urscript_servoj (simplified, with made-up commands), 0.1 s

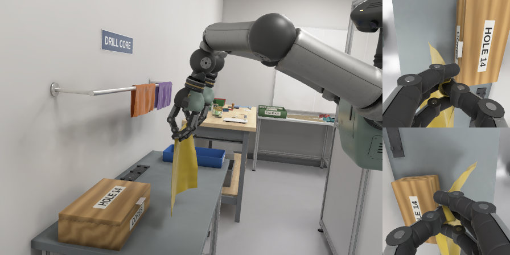R joints 115 20 -100 83 -84 9 -29, 640 -98 338, 27 0 -96, -96 -3 -27, 0, tips 0 -5 144, 23 -6 143, 0 10 150, -23 -4 143. L joints 114 21 -101 84 -84 10 -26, 633 110 331, 25 0 -97, 97 2 25, 0, tips 0 4 145, 23 6 143, 0 -11 149, -23 5 144. Torso joints 784. Base. Camera 376 1095 534, 21 -96 -17, -97 -23 7
right: servoj([1.9997, 0.3514, -1.7450, 1.4437, -1.4631, 0.1599, -0.5104])
right: rq_move(255)
right: set_thumb([0.000, -0.005, 0.144])
right: set_index([0.023, -0.006, 0.143])
right: set_middle([0.000, 0.010, 0.150])
right: set_ring([-0.023, -0.004, 0.143])
left: servoj([1.9984, 0.3742, -1.7562, 1.4732, -1.4644, 0.1670, -0.4546])
left: rq_move(255)
left: set_thumb([0.000, 0.004, 0.145])
left: set_index([0.023, 0.006, 0.143])
left: set_middle([0.000, -0.011, 0.149])
left: set_ring([-0.023, 0.005, 0.144])
set_torso([0.784])
set_base([0.000, 0.000, 0.0000])

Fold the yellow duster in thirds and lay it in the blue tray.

right: servoj([1.9969, 0.3527, -1.7479, 1.4355, -1.4600, 0.1612, -0.5193])
right: set_thumb([0.000, 0.005, 0.138])
right: set_middle([0.000, -0.007, 0.143])
left: servoj([1.9962, 0.3646, -1.7595, 1.4586, -1.4635, 0.1689, -0.4600])
left: rq_move(254)
left: set_thumb([0.000, -0.007, 0.138])
left: set_index([0.023, 0.006, 0.144])
left: set_middle([0.000, 0.003, 0.143])
left: set_ring([-0.023, 0.005, 0.143])
set_base([0.007, -0.009, -0.0121])
